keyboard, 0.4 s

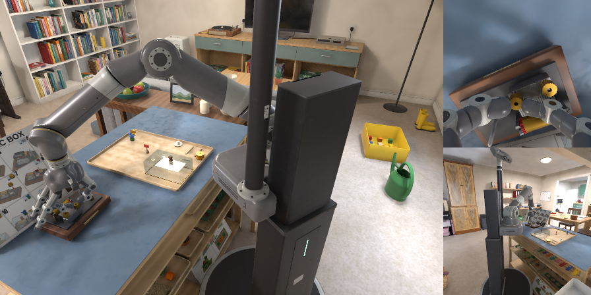R -498 692 721, 0 100 0, -75 0 -67, 11, tips 0 -19 157, 30 120 161, 0 15 160, -30 121 160. Base. Camera 1566, 0 54 84, 100 0 0

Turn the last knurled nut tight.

> a1 w2 e46 j1 x11 index 0 -6 4 ring 0 -6 5
